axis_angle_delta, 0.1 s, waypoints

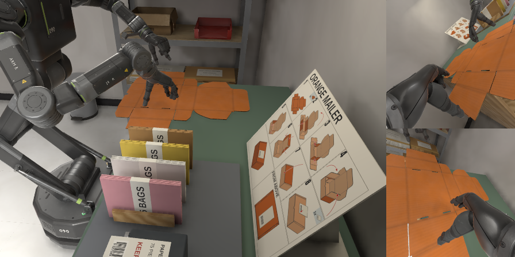R 474 -126 878, -13 5 -99, 64 76 -4, 96, tips 15 -9 124, 21 102 125, 4 104 125, -12 104 122, -28 101 104. L 425 229 890, 41 -24 -88, -67 58 -47, 69, tips 15 11 123, 15 -102 125, 6 -44 75, -10 -40 66, -22 -39 59. Base. Camera 699 -1024 1370, -8 82 -56, 99 11 1

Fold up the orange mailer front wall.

right position: -0.3 2.2 -0.1; rotation: -0.02 -0.24 0.97 10.0; thumb: 0.0 -0.1 -0.1; index: 0.0 0.1 0.1; middle: 0.0 0.0 0.0; ring: 0.0 -0.1 0.0; little: 0.0 0.1 -0.1
left position: -3.2 0.9 -1.2; rotation: -0.14 -0.55 -0.82 11.4; gripper: 6.8; thumb: 0.0 -0.1 0.0; index: 0.0 -0.1 -0.1; middle: 0.0 0.0 0.0; ring: 0.0 0.0 0.0; little: 0.0 0.0 0.0
base: 0.0 0.0 0.0
